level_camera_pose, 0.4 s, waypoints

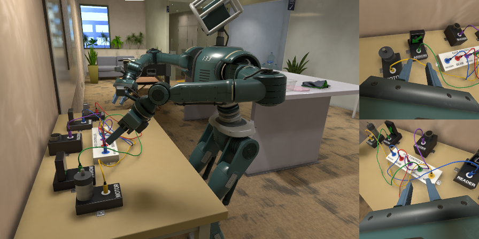R -295 302 1156, -30 70 -65, -91 0 42, 35. L -201 297 697, -72 69 6, 10 1 100, 35. Base. Camera 460, 1 32 95, 100 -2 0
R426575539470570435409500542035 L450574424428569506510501600035 B500500500

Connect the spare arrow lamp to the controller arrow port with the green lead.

L450574424428570507510501600035
